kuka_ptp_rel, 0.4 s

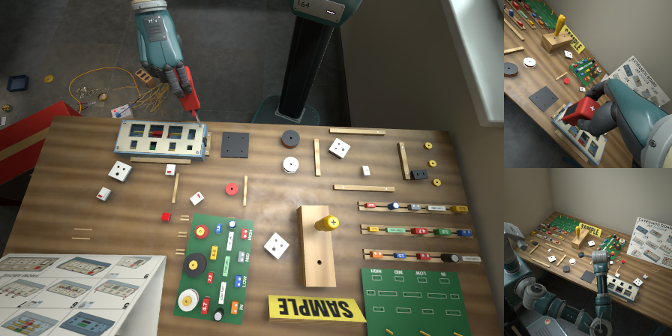R joints 65 65 -38 121 85 -83 15, 472 -187 242, 2 1 -100, 81 59 3, 35, tips 15 20 125, 24 70 125, 7 71 125, -10 43 56, -22 42 51. Torso joints 643. Base. Camera 734 93 667, -30 -12 -95, -40 92 1

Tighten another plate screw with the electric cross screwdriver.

PTP_REL {A1 -0.81, A2 0.25, A3 -0.19, A4 0.09, A5 -0.39, A6 0.77, A7 -0.23}
GRIP(20.7)
